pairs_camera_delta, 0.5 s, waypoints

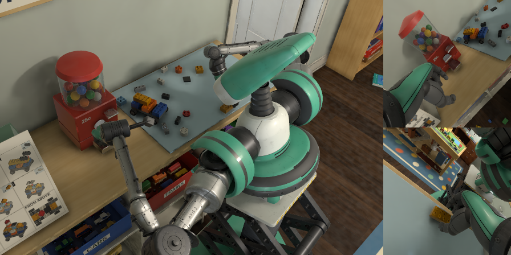R 152 -108 1629, -6 68 73, 73 53 -43, 29, tips 15 16 124, 15 77 125, 6 43 74, -10 40 66, -21 39 60. L -242 66 1248, -5 68 73, 44 67 -60, 29, tips 15 -17 124, 15 -77 126, 6 -44 74, -10 -40 66, -22 -39 59. Base. Camera 1140, 6 -69 -72

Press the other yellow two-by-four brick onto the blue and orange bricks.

R: position x=-2 y=+12 z=+13 grip=-11 thumb thumb_x=+0 thumb_y=+7 thumb_z=+0 index index_x=+0 index_y=-7 index_z=+0 middle middle_x=+0 middle_y=+0 middle_z=-1 ring ring_x=+0 ring_y=+0 ring_z=-1 little little_x=+1 little_y=+0 little_z=-1 | L: position x=+1 y=+0 z=+0 grip=-1 thumb thumb_x=+0 thumb_y=+0 thumb_z=+1 index index_x=+0 index_y=+0 index_z=+0 middle middle_x=+0 middle_y=+0 middle_z=+0 ring ring_x=+0 ring_y=+0 ring_z=+0 little little_x=+0 little_y=+0 little_z=+0 | base forward=+0 left=+0 turn_left=+0.0
